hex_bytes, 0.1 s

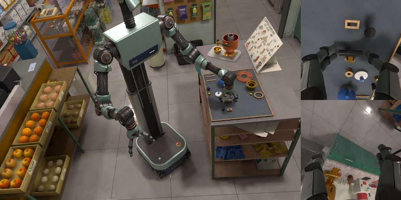R -266 1126 755, 17 96 -24, 81 0 58, 126, tips 0 -75 146, 12 74 147, -12 74 147. L 321 1363 1226, -1 100 0, -100 -1 2, 71, tips 0 44 146, 12 -43 147, -12 -43 147. Base. Camera 2268, -14 70 70, 98 19 0

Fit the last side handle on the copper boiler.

80080080080080080000080080080080080080080080080080080080080080080079A8007CA8008008388008008357FD800800800
